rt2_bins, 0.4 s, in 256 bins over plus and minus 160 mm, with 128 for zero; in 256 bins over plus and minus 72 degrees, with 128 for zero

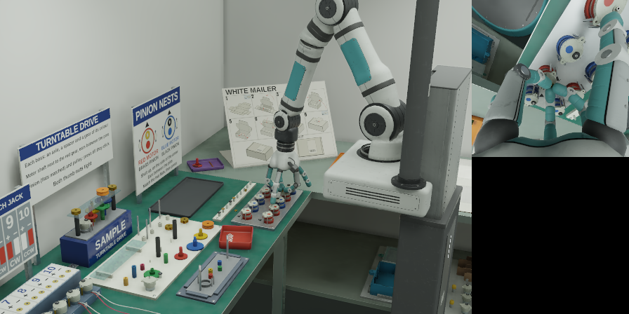R 396 -67 39, 1 2 -100, 97 -23 0, 5, tips 0 -10 132, 101 -33 138, 7 9 133, -7 9 133, -102 -33 138. Camera -348 1736 885, 43 -83 -35, -89 -46 0

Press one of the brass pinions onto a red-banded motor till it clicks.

0 128 128 127 126 129 116 255 128 128 128 128 128 128 128 128 128 128 128 128 128 128 128
